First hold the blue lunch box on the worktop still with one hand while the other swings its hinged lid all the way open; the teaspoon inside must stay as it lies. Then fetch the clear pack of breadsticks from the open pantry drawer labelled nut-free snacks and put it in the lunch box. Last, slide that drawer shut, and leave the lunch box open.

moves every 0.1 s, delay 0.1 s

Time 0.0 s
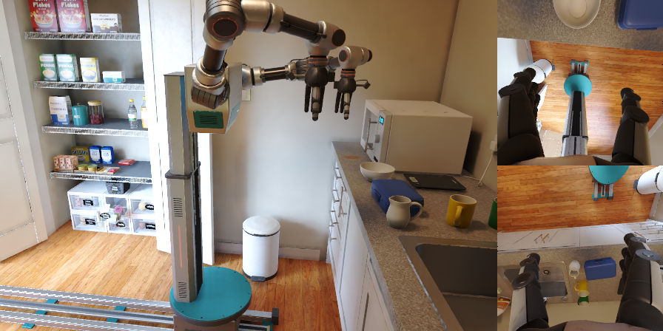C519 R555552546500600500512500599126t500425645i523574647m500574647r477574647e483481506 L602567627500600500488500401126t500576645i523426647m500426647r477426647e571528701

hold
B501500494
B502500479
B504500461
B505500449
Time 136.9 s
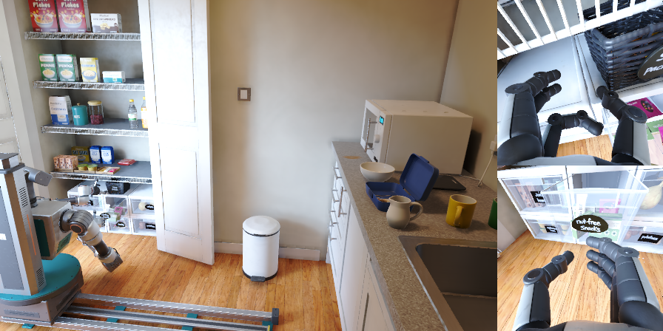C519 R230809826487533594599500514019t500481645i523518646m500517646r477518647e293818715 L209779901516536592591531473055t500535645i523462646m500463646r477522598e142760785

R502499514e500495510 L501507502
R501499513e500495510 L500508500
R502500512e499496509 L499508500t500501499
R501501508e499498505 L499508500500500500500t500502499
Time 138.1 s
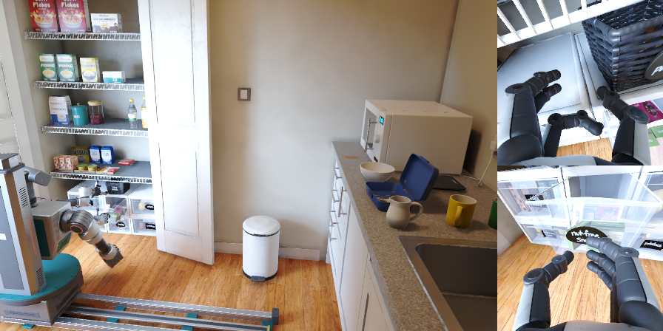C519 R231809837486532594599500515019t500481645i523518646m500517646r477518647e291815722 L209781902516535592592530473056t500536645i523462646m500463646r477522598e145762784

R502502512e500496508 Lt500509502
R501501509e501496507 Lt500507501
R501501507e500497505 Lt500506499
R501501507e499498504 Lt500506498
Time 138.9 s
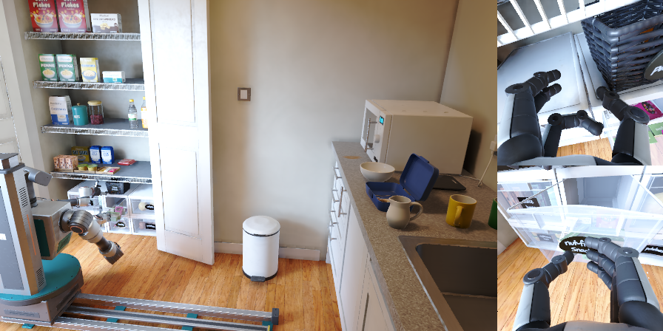C519 R232809845487532594599500514019t500481645i523516645m500517646r477518647e290813728 L209782903516535592592530473055t500535643i523462646m500463646r477522598e145762784

R502501523i500504503e495492515 Lt500507502
R503501525e495490517 Lt500507504
R503501527e495489518 Lt500505505
R503501528i500505503e494489518 Lt500503505
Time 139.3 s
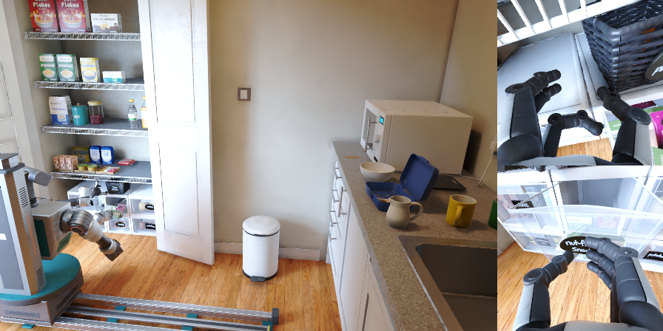C519 R233809854487532594599500514019t500481645i523516646m500517646r477518647e289810733 L209781903516535592592530473055t500536643i523462646m500463646r477522598e145762784

R503501528e493489518 Lt500504505
R503501528i500506503e492488518
R504501528e492487518 Lt500508501
R503501527e491486518 Lt500510497
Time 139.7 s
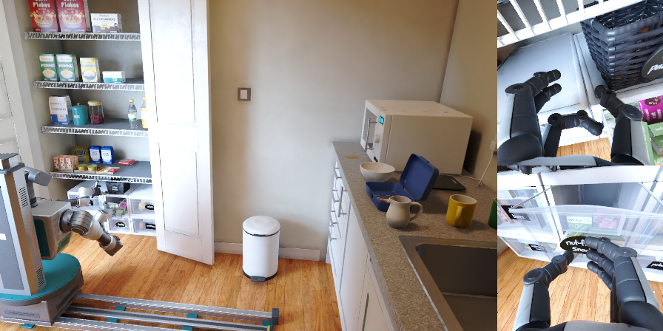C519 R234809865487532594599500514019t500481645i523516646m500517646r477518647e285805740 L209781902516535592592530473053t500533648i523462646m500463646r477522598e145762784

R504501527i500507502e491485518 Lt500511493
R504501528e489485518
R503501527e488485518 Lt500510493
R503501525i500508502e488484517 Lt500509495
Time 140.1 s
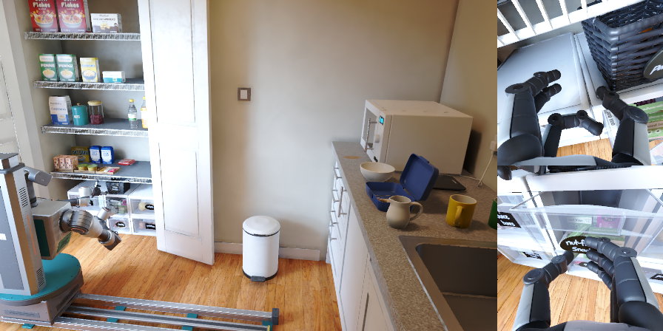C519 R236809877486532594599500514019t500481645i523516646m500517646r477518647e281800747 L209781903516535592592530473055t500536643i523462646m500463646r477522598e145762784

R503501523e489485515 Lt500508499
R503501520i500508502e489486514 Lt500506504
R502501518i500509503e489487512
R502501516e490487511
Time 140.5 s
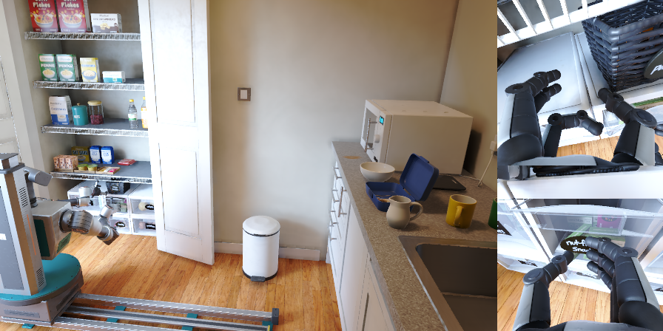C519 R237809886486532594599500514019t500481645i523517646m500517646r477518647e276794754 L209781903516535592592530473056t500537640i523462646m500463646r477522598e145762784

R502501513e492489509
R502501511e493490507
R502501510i500509503e493491507
R502501510e493491507
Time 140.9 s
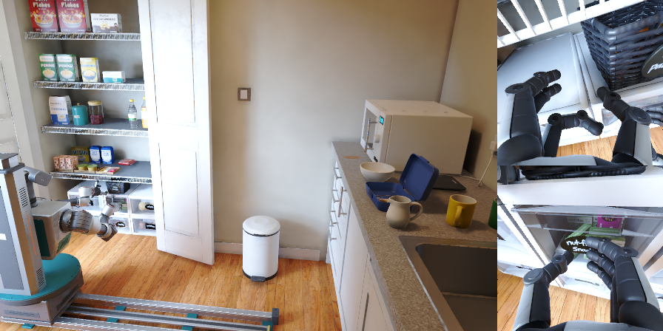C519 R237809891486532594599500515019t500481645i523517646m500517646r477518647e273790757 L209781902516535592592530473055t500536642i523462646m500463646r477522598e145762784

R502501510e492490507
R502501509e492490507
R501501506i500510503e495493505
Re497496503
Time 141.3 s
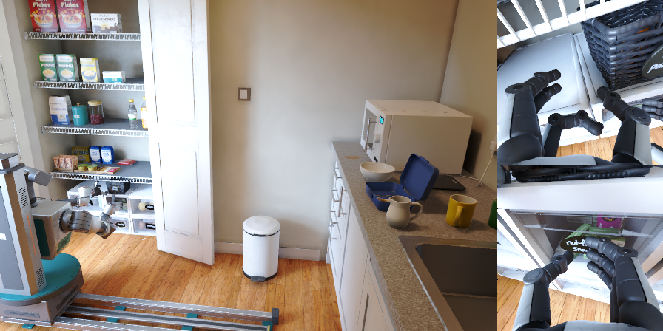C519 R238809894486532594599500514019t500481645i523517646m500517646r477518647e270787759 L209781902516535592592530473056t500536643i523462646m500463646r477522598e145761784

Ri500511503
hold
R500501502t500497500i500514503m500503500r500503500 L499507499
R500501497t500491500i500521502m500509500r500509500 L499503499
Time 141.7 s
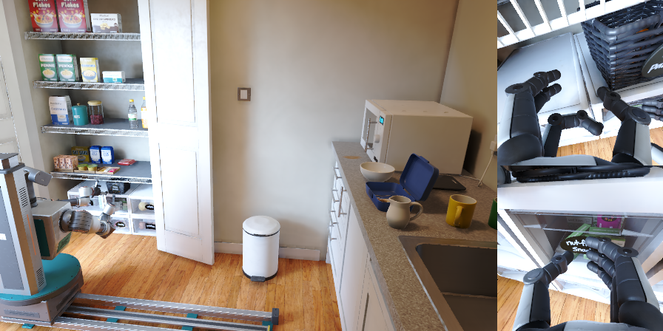C519 R238809894487532594599500514019t500481645i523517646m500517646r477518647e269787759 L209781902516535592592529473056t500536643i523462646m500463646r477522598e145762784

R500501492t500486500i500528501m500514500r500514500 L499499499
R499502488t500485500i500529499m500514500r500514500 L500495499
R499501485i500521498m500510500r500510500 L500492497t500505501
R500499480i500501499 L498492487t500503501
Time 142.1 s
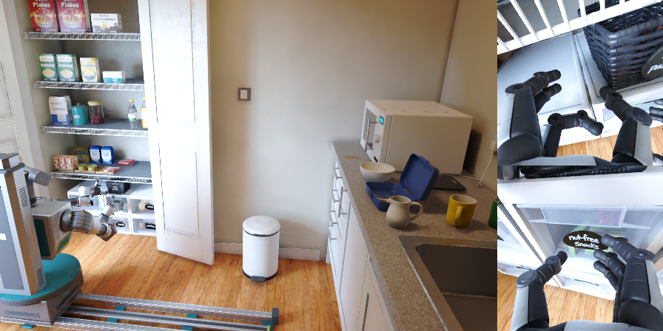C519 R237809890487533594599500514045t500468645i523544647m500531647r477531647e273790757 L209780902516536592591530473061t500541644i523462646m500463646r477522598e144761784

R501497474i500489500e522517484 L497495476t500502501e474502499
R502497469i500486500e525518481 L496498471e472504497
R502496467e523518479 L496499469e473506496
R502496466i500495500e521517479 L493498467e472506495
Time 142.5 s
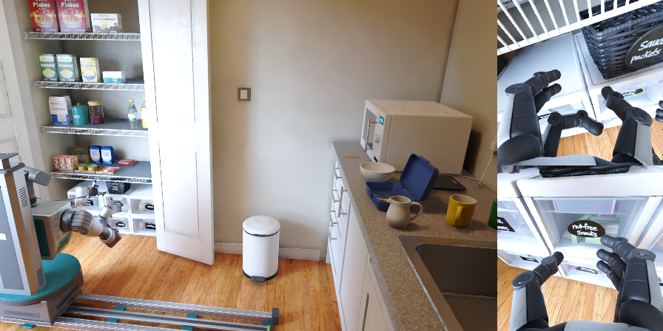C519 R238808878487533594599500514052t500464645i523538647m500534647r477534647e282797750 L208778892516535592591531473063t500543645i523462646m500463646r477522598e135762784

R503495466e520515479 L490496464e470506494
R504495466e518513479 L486493461e467504492
R504495466e517512479 L482491458e465503490
R503495466e515511479 L480490456e465502489
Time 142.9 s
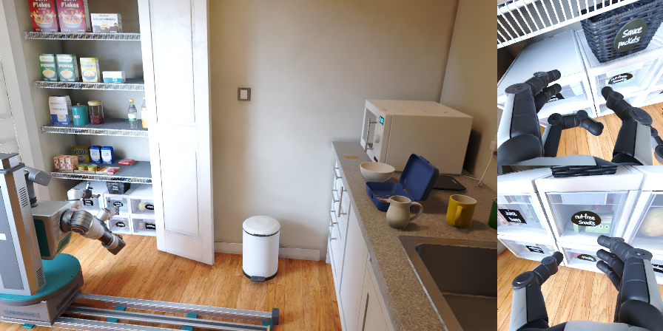C519 R239805863486533593599500514052t500464645i523535647m500534647r477534647e291804740 L203775875516535592591531472063t500544645i523462646m500463646r477522598e122764781

R502496469e513510481 L482491458e469501489
R502498481e508506489 L489494475
Re502502497 L496498492
hold
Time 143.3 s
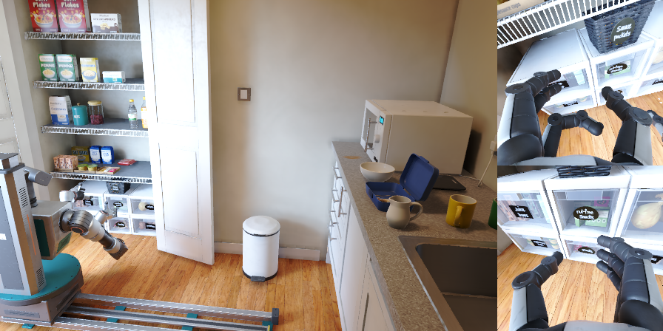C519 R240804852486533594599500514052t500464645i523534647m500534647r477534647e296808733 L197772861516535592591531472063t500544645i523462646m500463646r477522598e109765777

hold
hold
hold
hold
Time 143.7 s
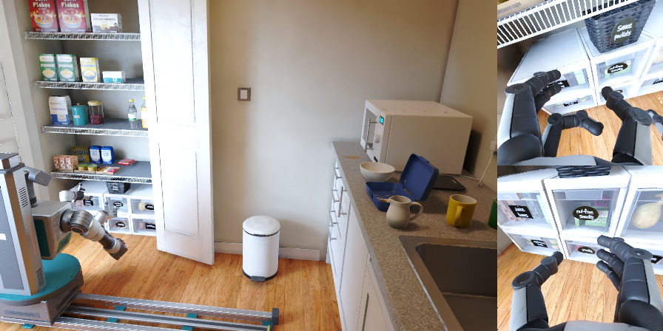C519 R240804852486533594599500514052t500464645i523534647m500534647r477534647e296808733 L196772861516536592591531472063t500544645i523462646m500463646r477522598e109765777

hold
hold
hold
hold
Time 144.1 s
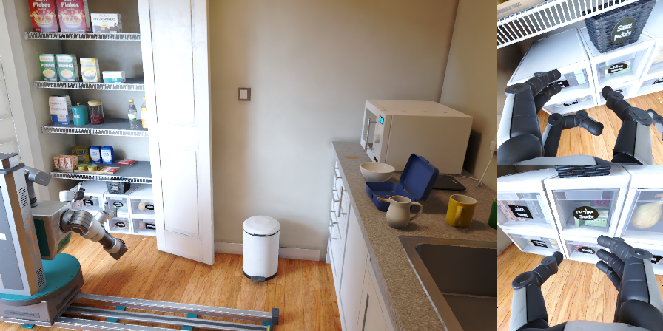C519 R240804852486533594599500514052t500464645i523534647m500534647r477534647e296808733 L196772861516536592591531472063t500544645i523462646m500463646r477522598e109765777

done
